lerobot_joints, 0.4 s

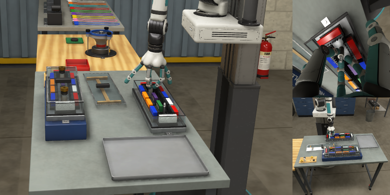R joints -33 34 141 -38 3 -29, 323 163 921, 4 -2 -100, -17 98 -2, 21, tips 0 -18 146, 91 -30 144, 10 15 146, -11 16 146, -100 -32 140. Torso joints 836. Base. Camera 567 2098 1583, -11 -93 -35, -99 10 5
{"j1.pos": -33.4, "j2.pos": 34.1, "j3.pos": 141.5, "j4.pos": -37.6, "j5.pos": 3.5, "j6.pos": -29.2, "grip.pos": 13, "thumb_x.pos": 0.0, "thumb_y.pos": -18.3, "thumb_z.pos": 145.8, "index_x.pos": 91.5, "index_y.pos": -29.9, "index_z.pos": 143.9, "middle_x.pos": 10.0, "middle_y.pos": 14.6, "middle_z.pos": 145.5, "ring_x.pos": -11.4, "ring_y.pos": 15.9, "ring_z.pos": 146.0, "little_x.pos": -100.2, "little_y.pos": -32.3, "little_z.pos": 139.5, "t1.pos": 835.8, "forward.pos": 0.0, "left.pos": 0.0, "turn_left.pos": 0.0}

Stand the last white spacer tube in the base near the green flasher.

{"j1.pos": -28.2, "j2.pos": 22.9, "j3.pos": 142.3, "j4.pos": -7.3, "j5.pos": 13.1, "j6.pos": -58.0, "grip.pos": 19, "thumb_x.pos": 0.0, "thumb_y.pos": -23.6, "thumb_z.pos": 146.9, "index_x.pos": 109.5, "index_y.pos": -35.6, "index_z.pos": 132.0, "middle_x.pos": 13.6, "middle_y.pos": 18.4, "middle_z.pos": 146.8, "ring_x.pos": -13.9, "ring_y.pos": 19.6, "ring_z.pos": 146.9, "little_x.pos": -111.6, "little_y.pos": -35.8, "little_z.pos": 130.3, "t1.pos": 835.8, "forward.pos": 0.0, "left.pos": 0.0, "turn_left.pos": 0.0}
